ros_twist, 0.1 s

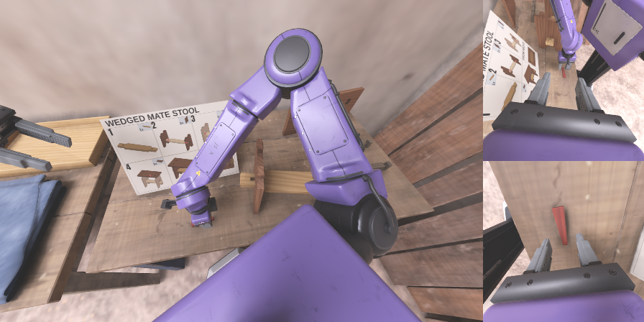R 314 -33 44, 0 0 -100, 94 -35 0, 48. L 483 158 360, -48 -65 -59, -81 59 0, 50. Base. Head -34 55. Camera 110 -41 608, 48 -32 -82, -56 -83 0

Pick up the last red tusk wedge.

right_twist: {linear: {x: 0.003, y: -0.002, z: -0.071}, angular: {x: 0.00, y: 0.00, z: 0.00}}
right_gripper: {position: 0.048}
left_twist: {linear: {x: 0.000, y: 0.000, z: 0.000}, angular: {x: 0.00, y: 0.00, z: 0.00}}
left_gripper: {position: 0.050}
cmd_vel: {linear: {x: 0.000, y: 0.000}, angular: {z: 0.00}}
head: {pan: 0.00, tilt: 0.00}
